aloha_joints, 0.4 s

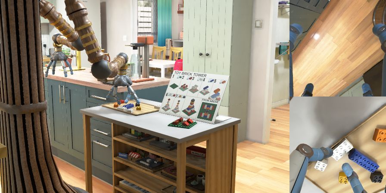R joints 49 20 -87 98 20 -99 33, 537 -70 66, -1 -1 -100, 99 13 -1, 37, tips 0 -28 179, 146 0 158, 0 28 179, -146 0 158. L joints -4 47 86 97 -48 -98 1, 454 676 186, 0 0 -100, 0 -100 0, 195, tips 0 110 179, 110 0 179, 0 -110 179, -110 0 179. Torso joints 567. Base. Camera -770 -1884 529, 62 76 -19, 77 -64 0
[-0.062, 0.828, 1.505, 1.696, -0.834, -1.704, 0.014, 1.00, 0.000, 0.110, 0.179, 0.110, 0.000, 0.179, 0.000, -0.110, 0.179, -0.110, 0.000, 0.179, 0.850, 0.343, -1.511, 1.714, 0.342, -1.735, 0.585, 0.19, 0.000, -0.028, 0.179, 0.146, 0.000, 0.158, 0.000, 0.028, 0.179, -0.146, 0.000, 0.158, 0.567, 0.000, 0.000, 0.000]

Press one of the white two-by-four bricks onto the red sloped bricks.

[-0.060, 0.829, 1.504, 1.694, -0.834, -1.704, 0.014, 1.00, 0.000, 0.110, 0.179, 0.110, 0.000, 0.179, 0.000, -0.110, 0.179, -0.110, 0.000, 0.179, 0.860, 0.338, -1.517, 1.711, 0.340, -1.722, 0.578, 0.19, 0.000, -0.028, 0.179, 0.145, 0.000, 0.158, 0.000, 0.028, 0.179, -0.146, 0.000, 0.157, 0.567, 0.000, 0.000, 0.000]
